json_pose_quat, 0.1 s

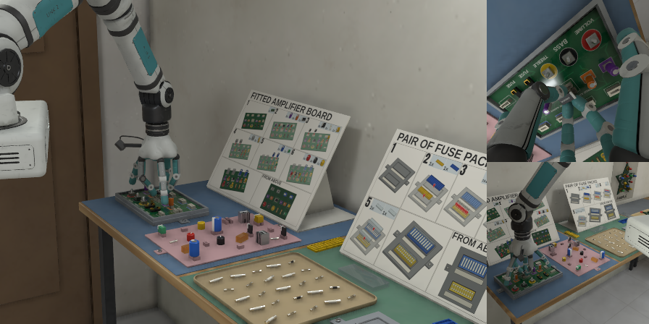R 425 467 39, 0 -1 -100, 95 32 0, 13, tips 0 -15 147, 97 -32 140, 9 12 147, -9 12 146, -98 -32 141. Base. Camera 214 -1444 650, 21 94 -27, 98 -22 0
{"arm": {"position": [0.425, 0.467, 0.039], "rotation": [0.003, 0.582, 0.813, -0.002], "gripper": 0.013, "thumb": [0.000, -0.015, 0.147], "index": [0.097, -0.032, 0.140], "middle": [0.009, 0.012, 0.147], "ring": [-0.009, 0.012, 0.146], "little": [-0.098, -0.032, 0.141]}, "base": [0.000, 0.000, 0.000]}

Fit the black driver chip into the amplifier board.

{"arm": {"position": [0.425, 0.468, 0.037], "rotation": [0.003, 0.583, 0.813, 0.000], "gripper": 0.000, "thumb": [0.000, -0.009, 0.144], "index": [0.097, -0.031, 0.140], "middle": [0.007, 0.008, 0.145], "ring": [-0.007, 0.009, 0.145]}}
